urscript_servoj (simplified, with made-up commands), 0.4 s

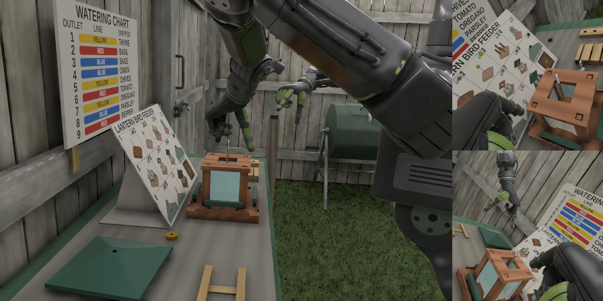R joints 90 87 -88 88 153 -74 -74, 406 -369 1094, 7 47 -88, 35 81 47, 70, tips 15 -12 123, 16 102 125, 6 44 74, -10 40 66, -21 39 60. L joints 127 26 -122 119 78 -41 84, 429 -2 1068, -10 -19 -98, -93 36 3, 72, tips 15 12 123, 15 -105 124, 6 -44 74, -10 -40 66, -21 -39 59. Torso joints 450. Base. Camera 76 751 1271, 43 -87 -26, -89 -45 4
right: servoj([1.5624, 1.5248, -1.5352, 1.5446, 2.6782, -1.2940, -1.2873])
right: rq_move(69)
right: set_thumb([0.015, -0.012, 0.123])
right: set_index([0.016, 0.102, 0.125])
right: set_middle([0.006, 0.044, 0.074])
right: set_ring([-0.010, 0.040, 0.066])
right: set_little([-0.021, 0.039, 0.060])
left: servoj([2.2252, 0.4601, -2.1271, 2.0785, 1.3642, -0.7079, 1.4727])
left: rq_move(64)
left: set_thumb([0.015, 0.012, 0.123])
left: set_index([0.015, -0.105, 0.124])
left: set_middle([0.006, -0.044, 0.074])
left: set_ring([-0.010, -0.040, 0.066])
left: set_little([-0.021, -0.039, 0.059])
set_torso([0.450])
set_base([0.000, 0.000, 0.0000])

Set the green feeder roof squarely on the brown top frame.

right: servoj([1.5746, 1.5251, -1.5417, 1.5465, 2.6768, -1.2957, -1.2812])
right: set_thumb([0.015, -0.013, 0.123])
right: set_index([0.015, 0.105, 0.123])
right: set_middle([0.006, 0.044, 0.075])
right: set_ring([-0.010, 0.041, 0.066])
left: servoj([2.2303, 0.4632, -2.1260, 2.0787, 1.3732, -0.7085, 1.4654])
left: set_thumb([0.015, 0.013, 0.123])
left: set_index([0.015, -0.106, 0.124])
left: set_little([-0.022, -0.039, 0.059])
set_torso([0.441])
set_base([0.000, 0.000, 0.0001])
